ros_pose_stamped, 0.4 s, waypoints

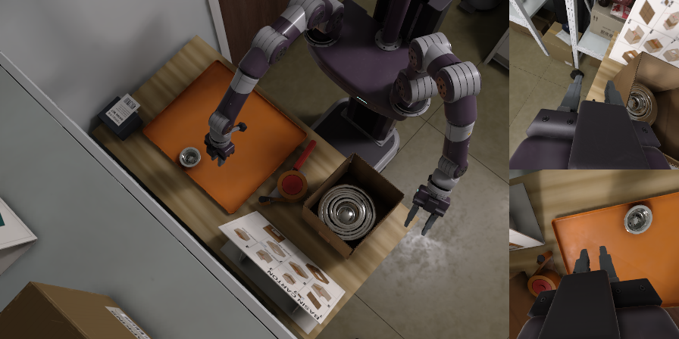R 614 -162 1004, 27 2 -96, 1 -100 -2, 22. L 369 468 1095, 74 19 -65, 26 -97 1, 45. Base. Camera 853 399 2649, -17 -26 -95, -69 72 -7
right_pose: {position: {x: 0.6142, y: -0.1615, z: 1.0038}, orientation: {x: -0.991, y: -0.002, z: -0.135, w: 0.009}}
right_gripper: {position: 0.0218}
left_pose: {position: {x: 0.3690, y: 0.4676, z: 1.0955}, orientation: {x: -0.899, y: -0.121, z: -0.417, w: 0.050}}
left_gripper: {position: 0.0446}
base: {forward: 0.0000, left: 0.0000, turn_left: 0.000}

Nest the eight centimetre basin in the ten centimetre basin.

right_pose: {position: {x: 0.6661, y: -0.2908, z: 0.9372}, orientation: {x: -0.987, y: 0.082, z: -0.135, w: -0.014}}
right_gripper: {position: 0.0220}
left_pose: {position: {x: 0.3693, y: 0.4666, z: 1.0957}, orientation: {x: -0.899, y: -0.121, z: -0.417, w: 0.051}}
